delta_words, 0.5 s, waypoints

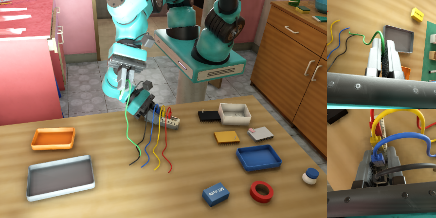R 18 610 761, 82 48 -31, -36 0 -93, 20. L -80 404 631, -3 65 -76, -92 -32 -24, 7. Camera 639, 4 60 80, 100 -6 0

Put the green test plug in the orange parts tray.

R right 0 close 20 L left 87 down 28 near 17 tipaway 1 ccw 18 tipleft 11 close 7
